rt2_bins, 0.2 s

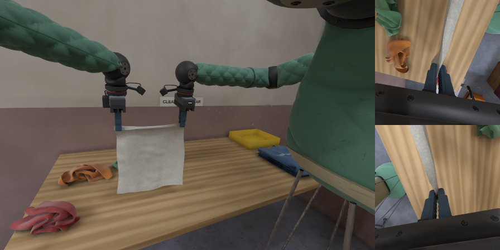R 593 172 334, 10 0 -99, 99 0 10, 6. L 591 422 336, 10 0 -99, -99 1 -10, 6. Base. Camera -40 439 531, 87 -41 -28, -40 -91 7

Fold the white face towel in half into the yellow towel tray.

0 142 105 144 129 126 126 239 143 105 144 128 128 128 238 128 128 128
